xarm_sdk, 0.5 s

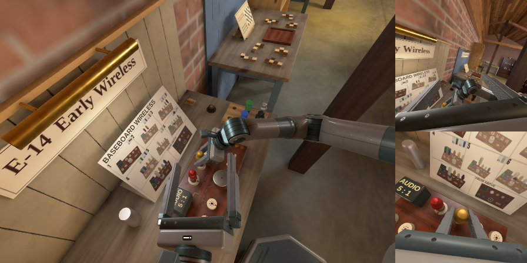R 672 -91 93, 45 29 -84, 54 -84 0, 38. L 533 35 416, 54 -84 -7, -76 -52 40, 128. Base. Camera 405 170 800, 41 -43 -81, -78 -62 -7
right.set_servo_cartesian([672.4, -91.2, 93.2, 179.8, -32.4, 32.8])
right.set_gripper_position(253)
left.set_servo_cartesian([533.2, 35.0, 416.3, 100.0, -65.8, 23.4])
left.set_gripper_position(850)
base.move(0.0, 0.0, 0.0)

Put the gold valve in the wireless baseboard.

right.set_servo_cartesian([672.2, -91.6, 77.0, 179.8, -32.3, 32.8])
right.set_gripper_position(0)
left.set_servo_cartesian([533.2, 34.8, 416.3, 100.0, -65.9, 23.3])
